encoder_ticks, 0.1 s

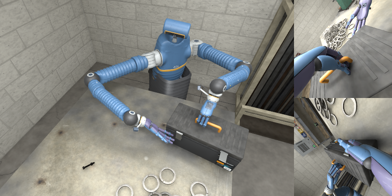R joints -53 99 65 102 159 -37 104, 756 -440 255, 46 80 40, 33 27 -91, 55, tips 78 101 99, 37 164 107, 6 177 111, -25 167 107. L joints 107 9 -76 80 84 -72 19, 774 -227 209, -1 0 -100, -58 81 1, 5, tips 13 -30 144, 23 -52 141, 6 -50 141, -10 -63 137. Torso joints 221. Camera 1226 -786 1086, -63 28 -72, 41 91 -1
1451,3174,2793,3213,3859,1622,3228,55,78,101,99,37,164,107,6,177,111,-25,167,107,3270,2149,1187,2956,3003,1234,2260,5,13,-30,144,23,-52,141,6,-50,141,-10,-63,137,221

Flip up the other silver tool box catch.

1452,3181,2791,3217,3862,1627,3229,55,78,101,99,37,164,106,6,177,111,-26,166,108,3254,2157,1179,2973,2988,1252,2262,0,15,-40,144,22,-47,140,6,-50,141,-10,-63,137,220
